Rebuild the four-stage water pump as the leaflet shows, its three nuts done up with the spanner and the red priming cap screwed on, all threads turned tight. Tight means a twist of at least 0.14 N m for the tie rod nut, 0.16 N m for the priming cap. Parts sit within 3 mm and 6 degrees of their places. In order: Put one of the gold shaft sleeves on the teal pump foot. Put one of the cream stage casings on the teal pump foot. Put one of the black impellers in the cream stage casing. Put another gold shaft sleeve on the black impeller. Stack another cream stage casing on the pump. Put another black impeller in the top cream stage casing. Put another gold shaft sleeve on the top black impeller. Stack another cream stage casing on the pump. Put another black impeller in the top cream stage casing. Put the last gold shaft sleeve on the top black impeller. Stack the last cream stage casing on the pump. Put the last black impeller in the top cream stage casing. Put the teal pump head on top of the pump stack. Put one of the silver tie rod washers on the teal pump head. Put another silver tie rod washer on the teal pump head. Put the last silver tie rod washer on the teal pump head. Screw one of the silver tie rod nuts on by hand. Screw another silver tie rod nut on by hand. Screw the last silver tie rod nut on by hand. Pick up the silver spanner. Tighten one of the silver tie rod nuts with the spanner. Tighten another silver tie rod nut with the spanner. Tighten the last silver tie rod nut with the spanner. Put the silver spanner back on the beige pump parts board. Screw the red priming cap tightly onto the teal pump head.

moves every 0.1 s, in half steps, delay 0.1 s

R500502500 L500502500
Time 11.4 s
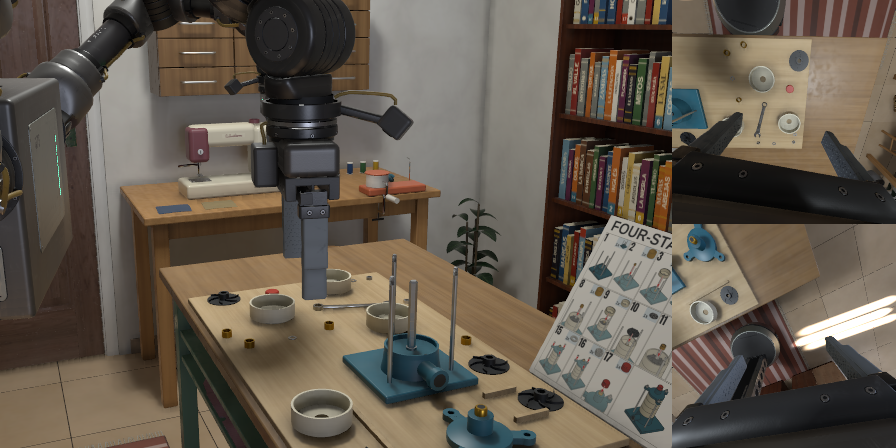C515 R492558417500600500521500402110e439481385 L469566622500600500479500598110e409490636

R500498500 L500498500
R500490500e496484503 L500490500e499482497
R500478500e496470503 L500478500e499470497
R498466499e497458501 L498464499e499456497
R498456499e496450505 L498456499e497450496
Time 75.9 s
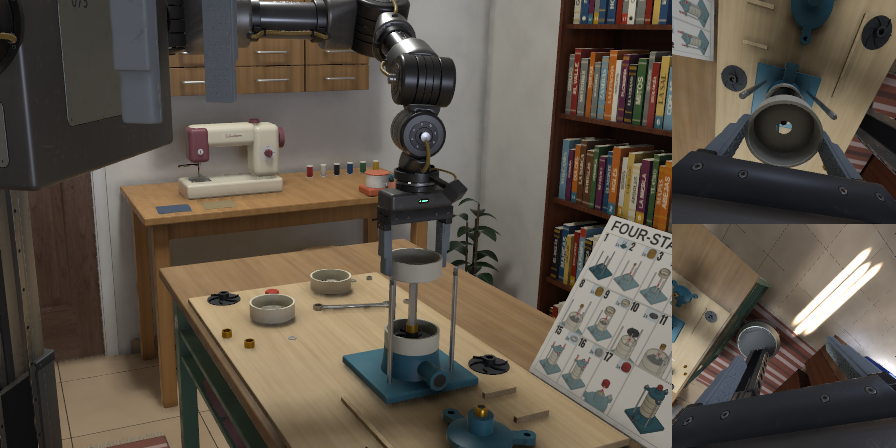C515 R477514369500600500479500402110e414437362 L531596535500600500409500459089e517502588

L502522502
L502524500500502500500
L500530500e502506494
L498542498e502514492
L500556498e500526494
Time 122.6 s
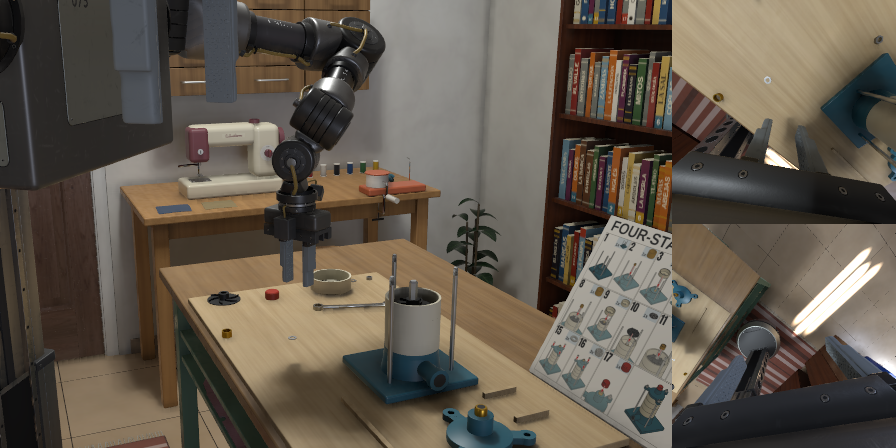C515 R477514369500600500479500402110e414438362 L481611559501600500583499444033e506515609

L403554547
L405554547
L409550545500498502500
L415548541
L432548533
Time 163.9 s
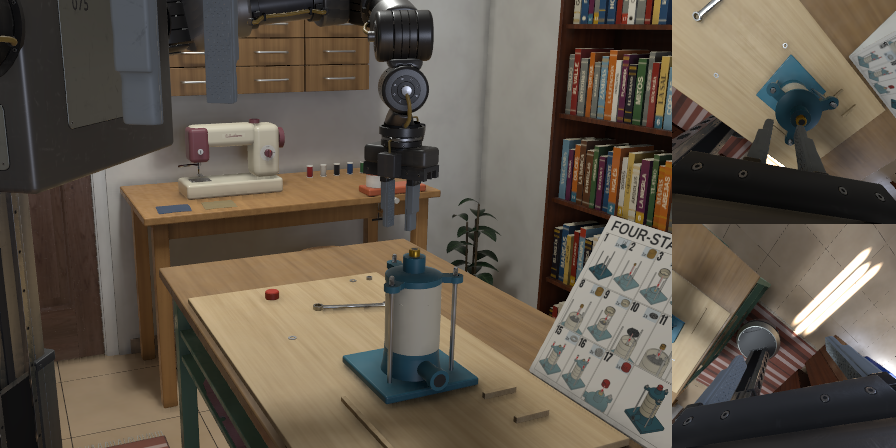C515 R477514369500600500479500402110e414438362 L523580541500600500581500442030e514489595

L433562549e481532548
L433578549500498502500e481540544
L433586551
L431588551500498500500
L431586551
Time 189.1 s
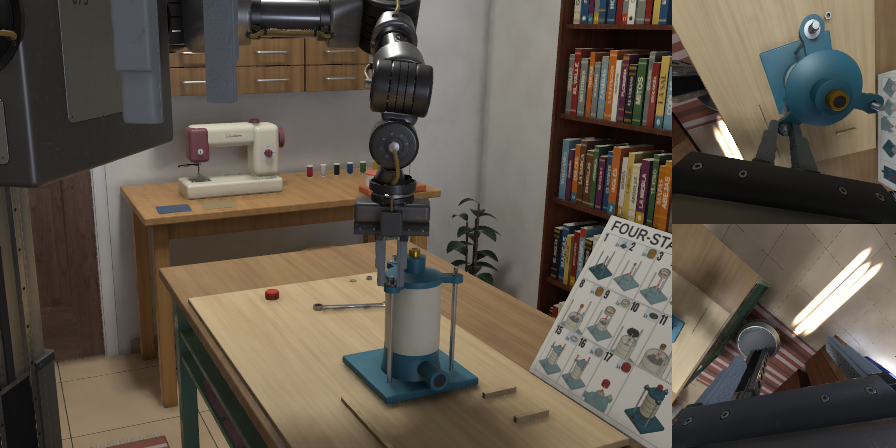C515 R477514369500600500479500402110e414437362 L521597522500600500600500490018e520501575

hold
hold
hold
hold
hold
L500490502
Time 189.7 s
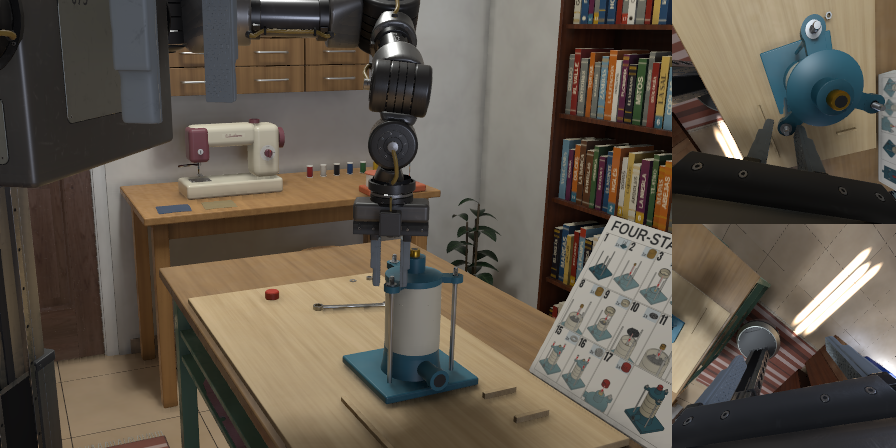C515 R477514369500600500479500402110e414437362 L520597522500600500600500490030e520501575

L500470504e498464508
L498454518500504500500e494452522
L495452540500508500500e487450546
L493462564500514500500
L491484586500518502500
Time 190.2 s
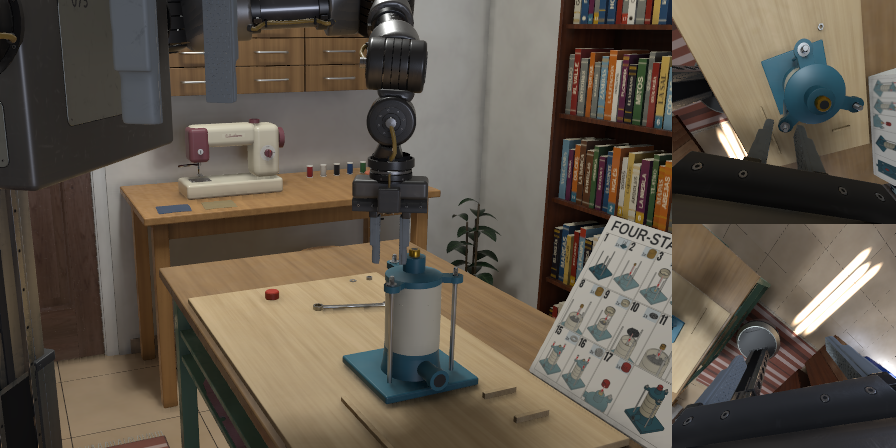C515 R477514369500600500479500402110e414437362 L520588527501600500599499487030e519494579

L491504602500520502500
L492514614500522500500
L490524616500524500500
L488534614500524500500e443512603
L488542612500524500500e439514595
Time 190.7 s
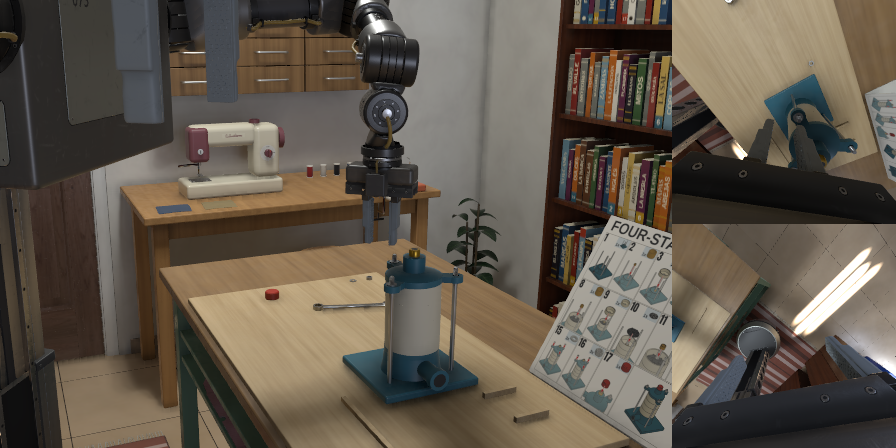C515 R477514370500600500479500402110e414437362 L518590553500600500595500468030e510494604

L490544610500524500500e437518585
L490546612500524500500e431522583
L490548612500524500500
L488548612500524500500
L490546610500524498500
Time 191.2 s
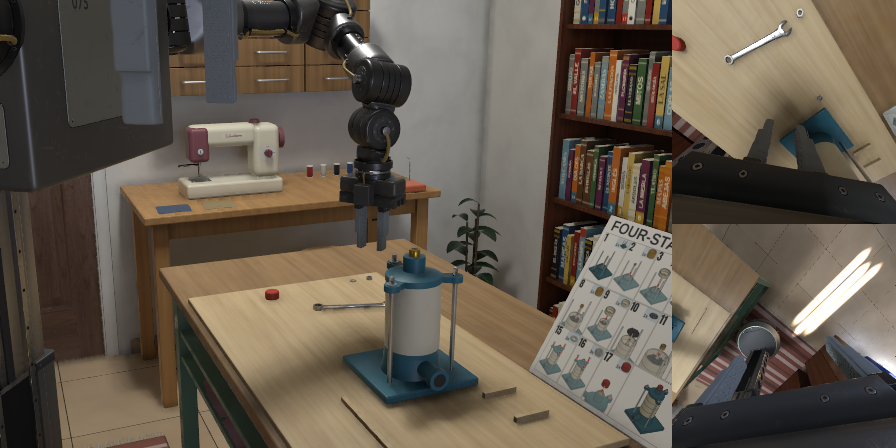C515 R477514370500600500479500402110e414438362 L515602584500600499585500447030e490501629

L490548612502524498500
L490546610502524498500
L490546610500524500500
L490546610500524500500e439518535
L490548612500526500500
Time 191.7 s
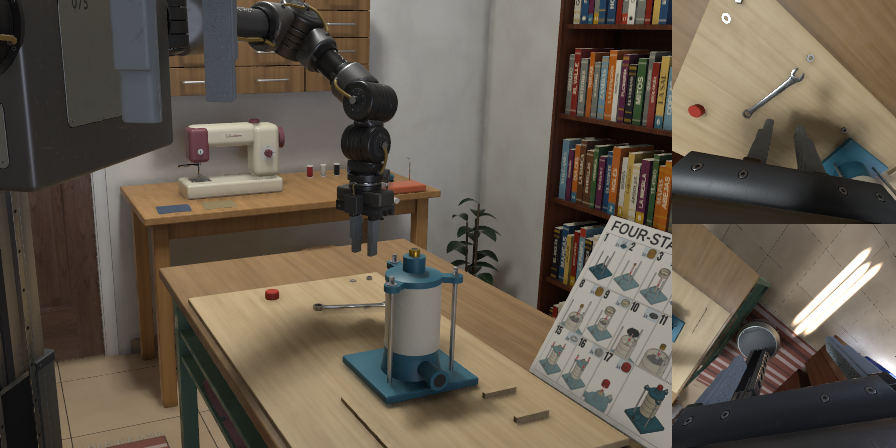C515 R477514369500600500479500402110e414438362 L513612609500600500574500433030e477505638

L490548612500526498500
L490546612500524498500
L490546610502524500500
L490546608502524500500
L493544602500522498500
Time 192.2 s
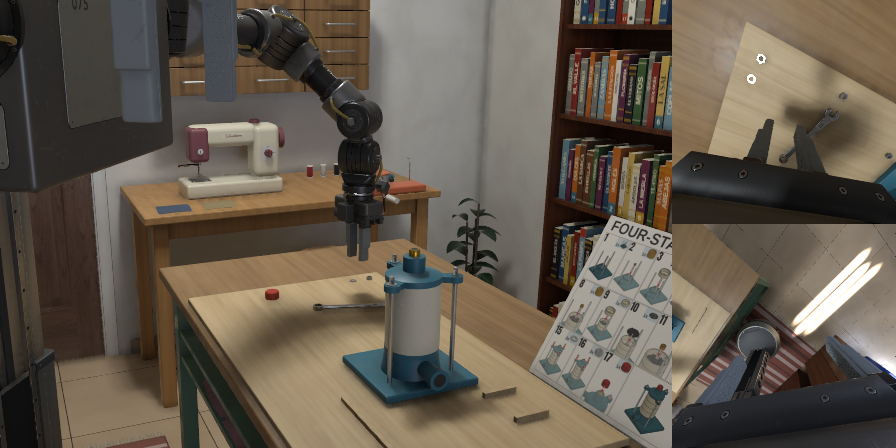C515 R477514370501600500479500402110e414438362 L510624639499600500556500417030e469510643

L493542588500520498500
L493544570502516498500
L495540544502510500500
L498536522500506500500e504524492
L500526506
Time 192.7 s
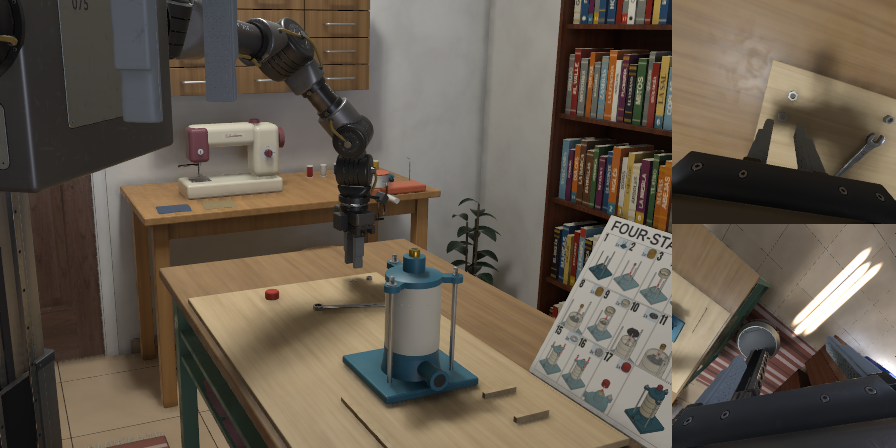C515 R477514370500600500479500402110e414438362 L509634654500600499545500411030e472517640

hold
hold
hold
hold
L500520500
L500534500
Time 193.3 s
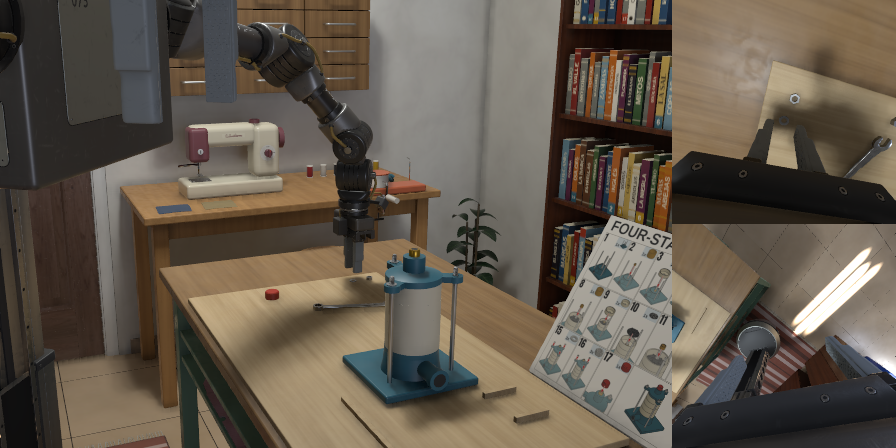C515 R477514370500600500479500402110e414437362 L509636655500600500545500411030e472519640

L498538500
L500528500
L500518500
L500510500
L500506500
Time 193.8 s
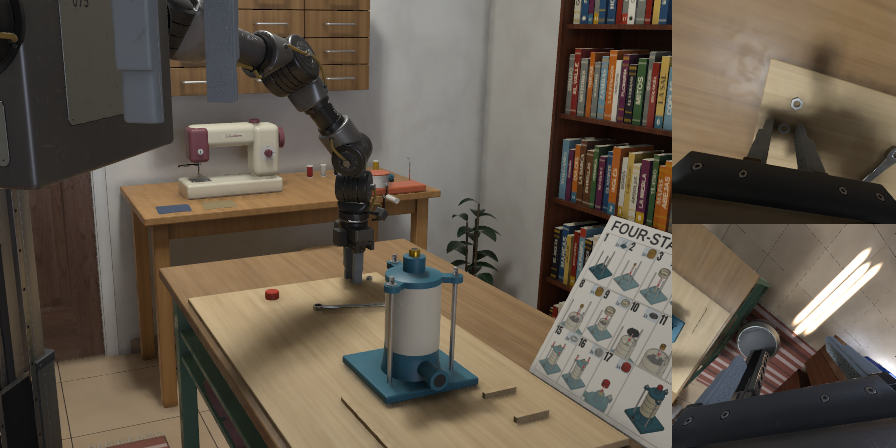C515 R477514370500600500479500402110e414437362 L509642654500600499545500411030e474523637

hold
hold
L500506500500500500484
hold
hold
hold
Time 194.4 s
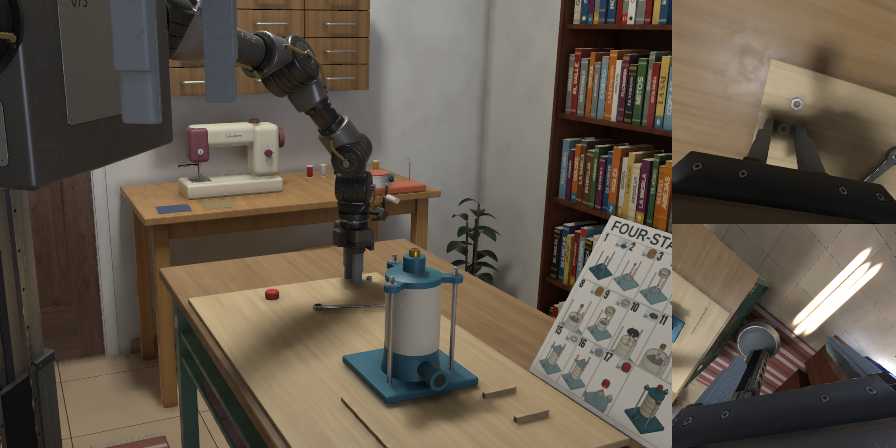C515 R477514369500600500479500402110e414437362 L509642654500600500545500411024e474523637

hold
hold
L500504502
L500498502
L500488502
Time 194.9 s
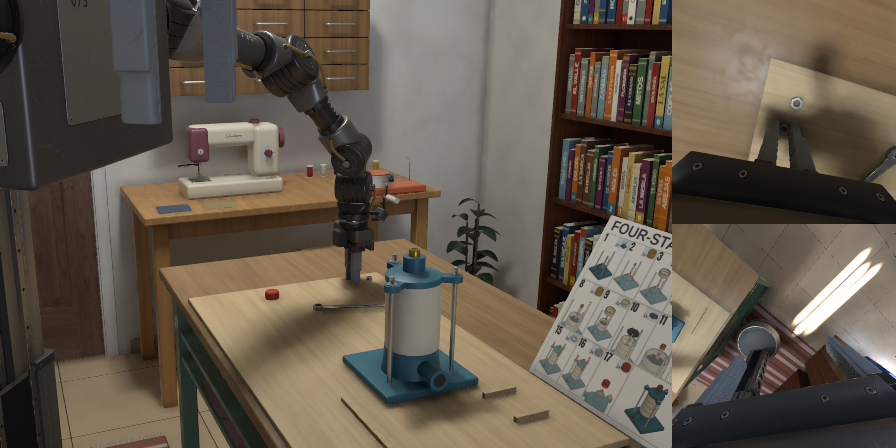C515 R477514369500600500479500402110e414437362 L508642654500600500545500411015e474523637

L500480502
L500476500
L500484498
hold
hold
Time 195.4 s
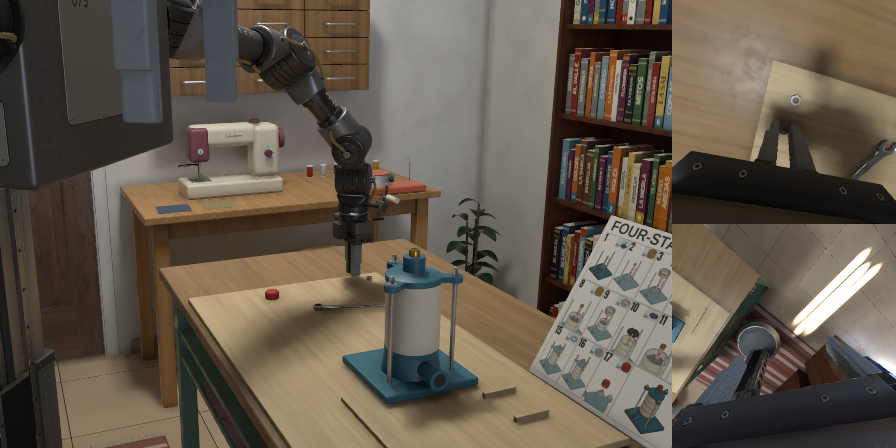C515 R477514370500600500479500402110e414437362 L508637654500600500545500411015e472519639

hold
hold
L502482496
L504464486
L510458466
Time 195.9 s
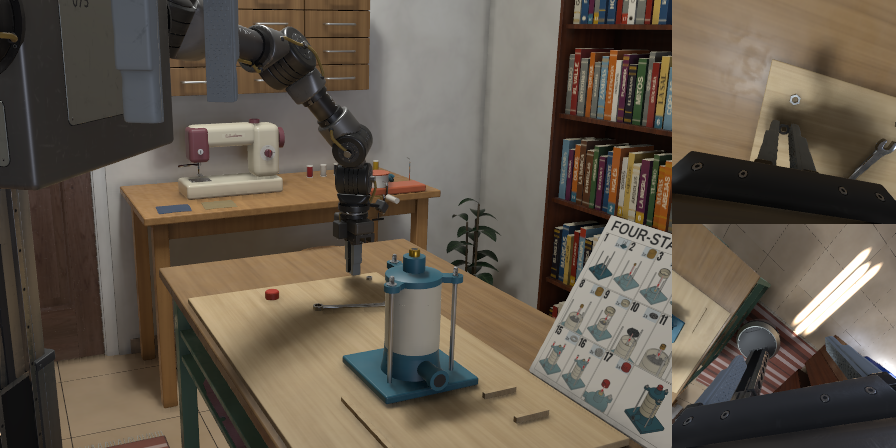C515 R477514370500600500479500402110e414437362 L509637654500600500545500411015e472519640

L517466446
L527466422
L531464406
L536460392500502500500
L536458390
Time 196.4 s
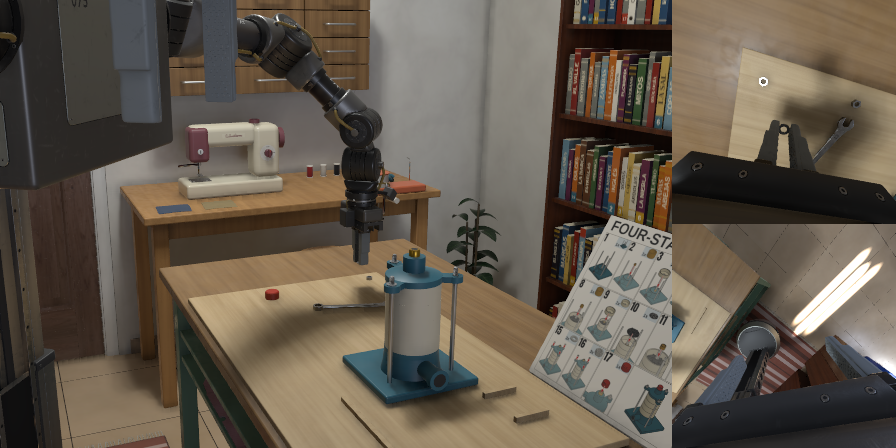C515 R477514370500600500479500402110e414437362 L514625637500600500545500411015e472512641

L536458392
L536458392500502502500e542484477
L536460390e548486471
L536458390e555482465
L534460392
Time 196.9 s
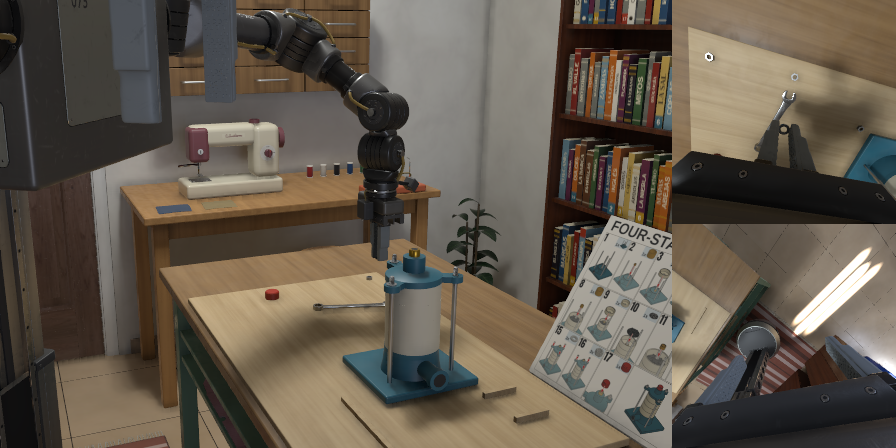C515 R477514370500600500479500402110e414438362 L522615612500600500544500410015e480510636

L536458392500502500500
L534460392
L534458392
L536460392
L536460392498502500500
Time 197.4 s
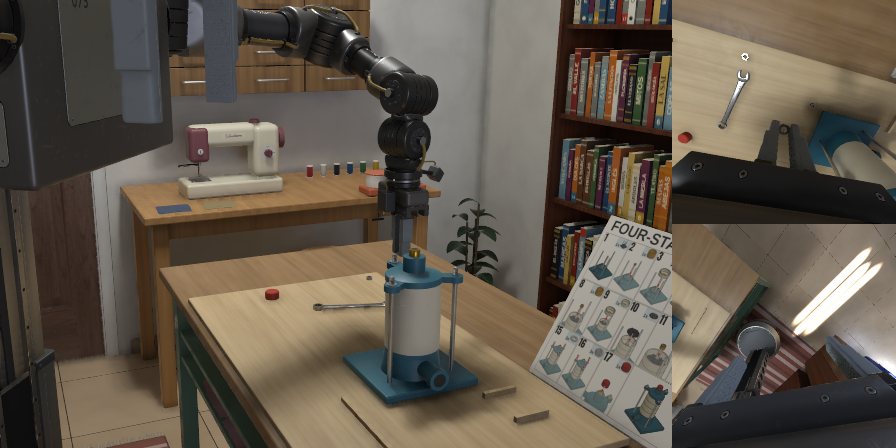C515 R477514370500600500479500402110e414437362 L531604585500600501543500410015e495508624

L536460392
L534458392e561460419
Re500494504 L534458390e559446407
L536456392500502500500e553438401
L533460396e543450405
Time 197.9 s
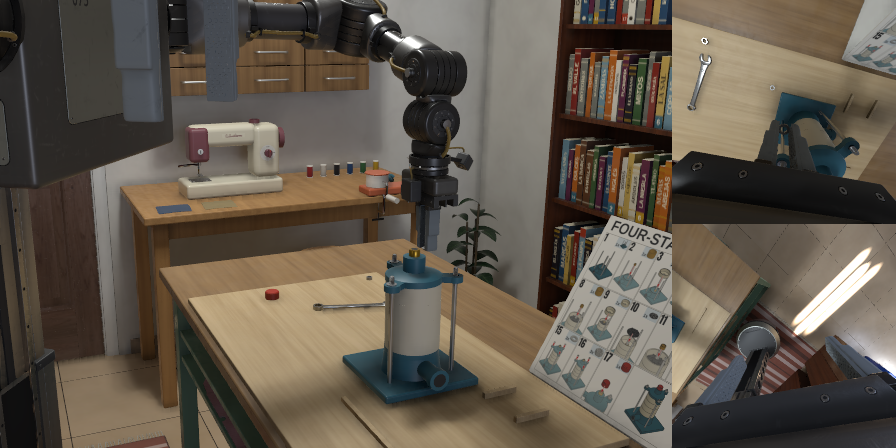C515 R477514370500600500479500402110e414437362 L540593558501600500542499409015e509501605

Re498494506 L531460400
L525470420
L519480438
L510504466e511486458
L506514482500502500500e506490472
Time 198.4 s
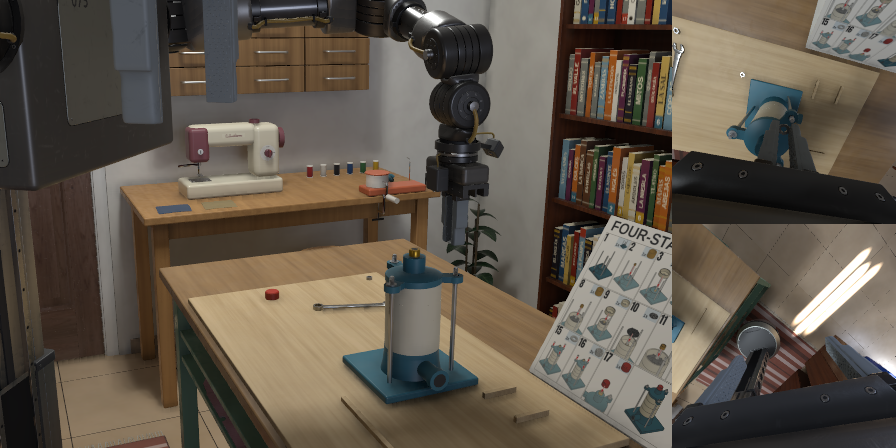C515 R477514369500600500479500402110e414437362 L547585536500600500542500409015e518493584

L504514496e502492488
hold
hold
hold
hold
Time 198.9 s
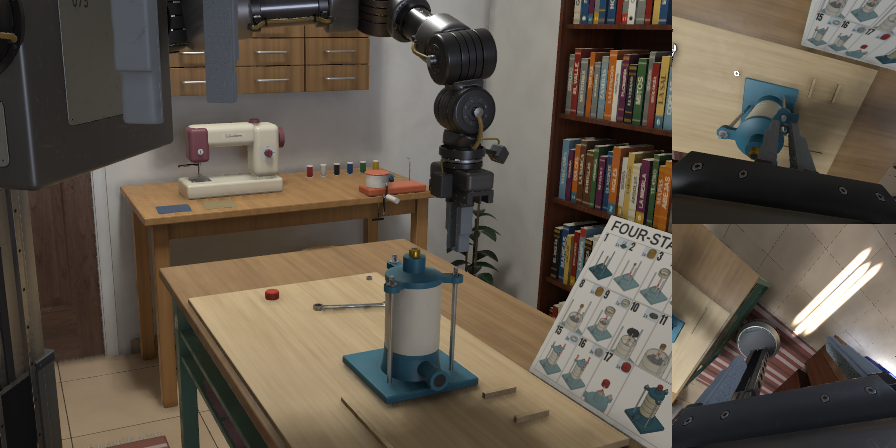C515 R477514370500600500479500402110e414437362 L547586534500600500541500409015e519493581

L500514500
L500526500
L498534500
L500532500
L500526500
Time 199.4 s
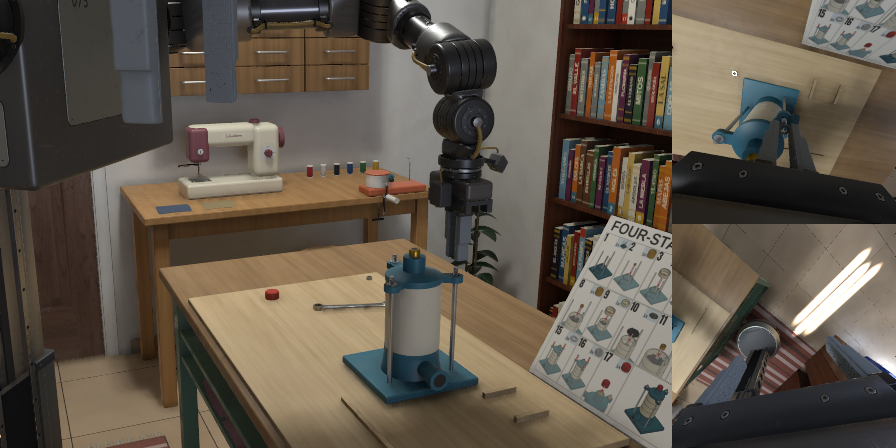C515 R477514369500600500479500402110e414437362 L547591534500600500541500409015e519495580

L500518500
L500512500
L500510500
L500512502
L500514502
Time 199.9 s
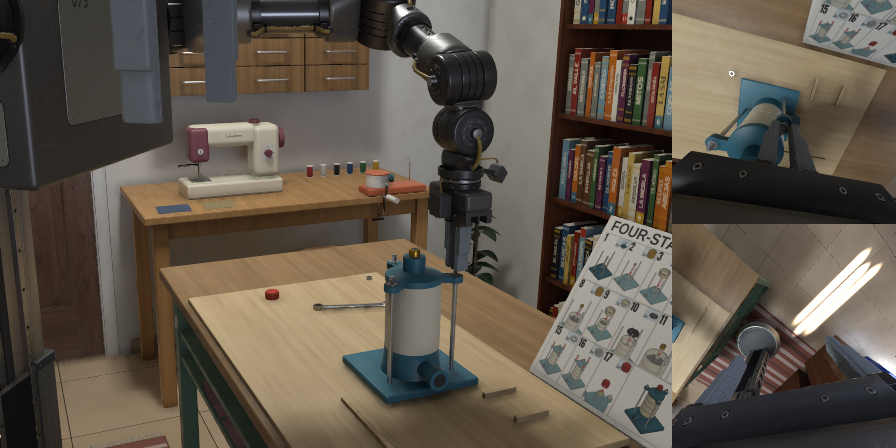C515 R477514369500600500479500402110e414437362 L547594533500600500541500409015e519498580

L500516500
L500516500
hold
L500506500
hold
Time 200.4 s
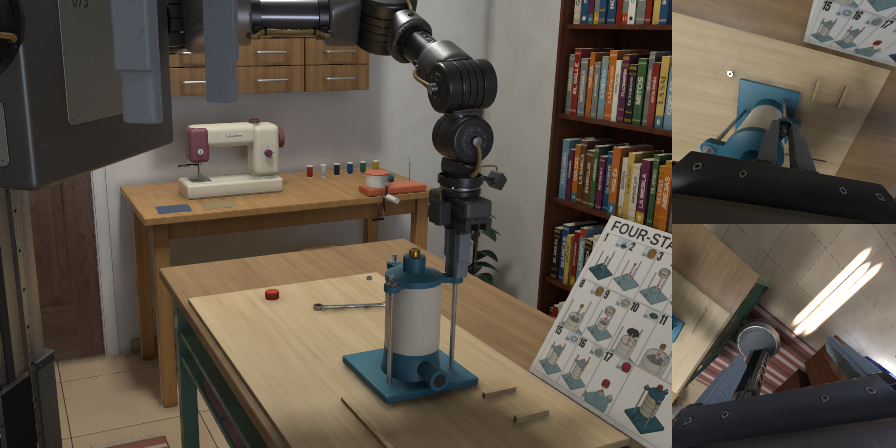C515 R477514369500600500479500402110e414437362 L547597534500600500541500409015e519500579

hold
L500502498500500500503
L502502496
L502502496
hold
L498502502
L496502508
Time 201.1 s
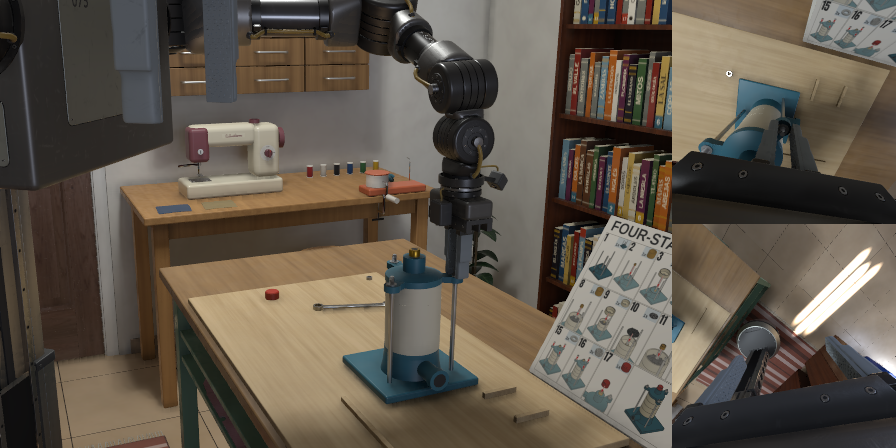C515 R477514370500600500479500402110e414437362 L548597533500600500541500409018e520500579

L496502508
hold
hold
L500502502500500500506
hold
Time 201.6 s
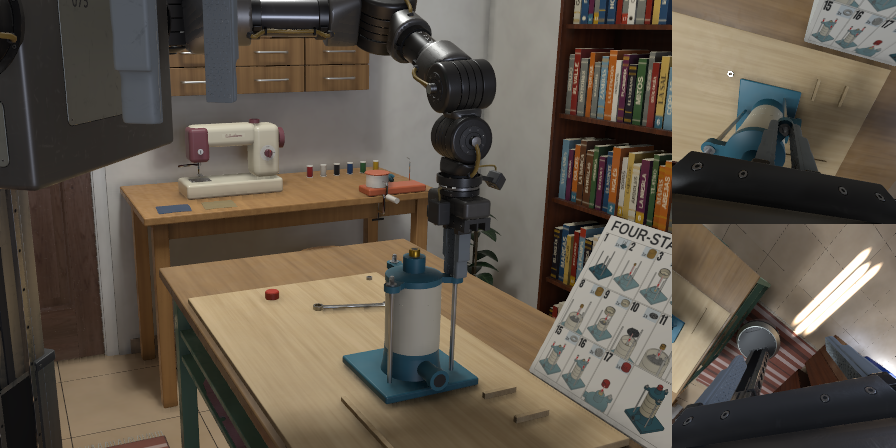C515 R477514369500600500479500402110e414437362 L547597534500600500541500409018e519500580

hold
hold
hold
hold
L500490500
L500470500
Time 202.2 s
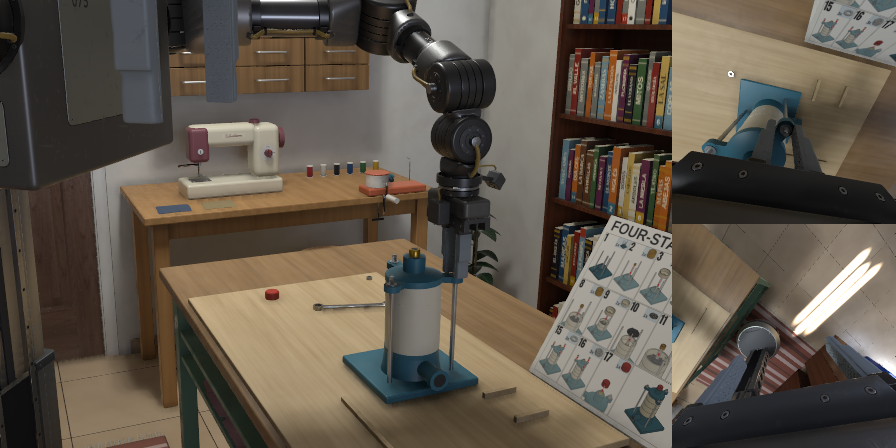C515 R477514369500600500479500402110e414437362 L547597534500600500541500409024e519500580

L498454510500494500500
L492452528500488500500
L489466548500482500500
L485492566500474502500e479484560
L487526570500468502500e479504558
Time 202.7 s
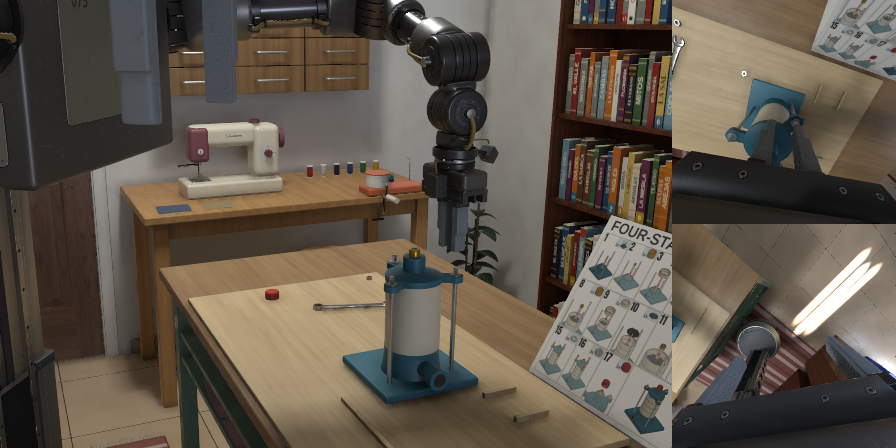C515 R477514369500600500479501402110e414437362 L545587541501600500549500413024e517494587

L487556566500464500500
L487578558500462500500
L489588554500460500500
L489594554500458500500
L487594552500460500500
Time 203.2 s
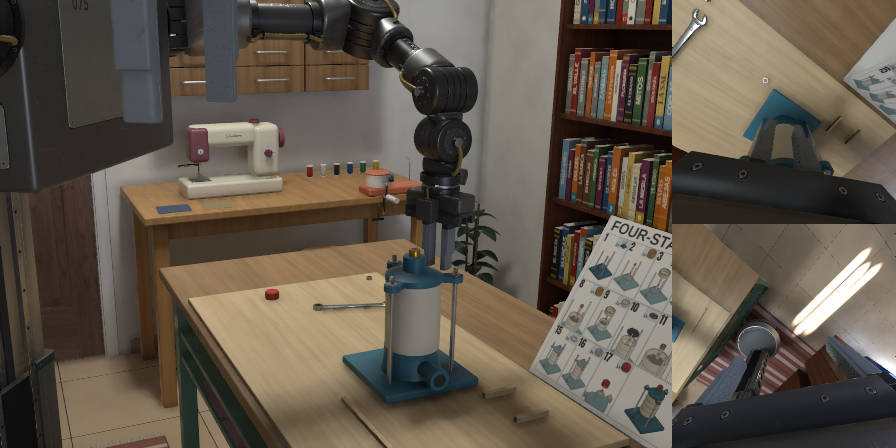C515 R477514370500600500479500402110e414438362 L542603556500600500574500433024e513503598

L487594554500460500500
L487594554500460500500e482546522
L491590550500462500500
L491584540500468500500
L496568524500478498500
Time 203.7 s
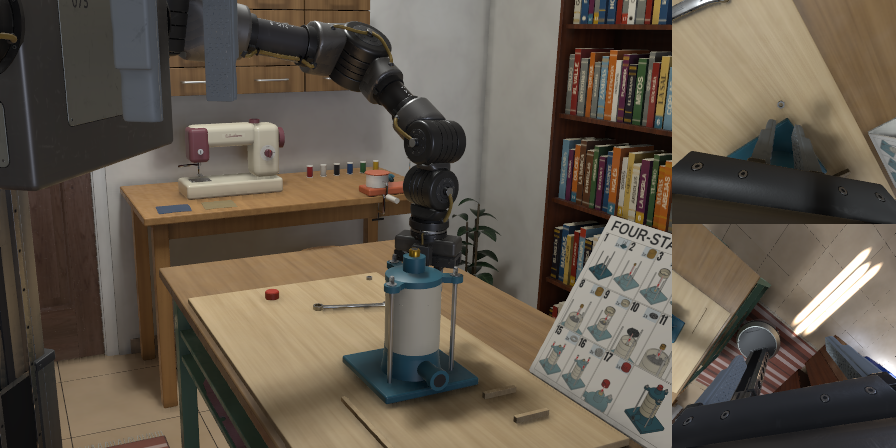C515 R477514370501600500479500402110e414437362 L540626569499600500592501462024e509517603

L498548512500488498500
L500528502
hold
hold
hold
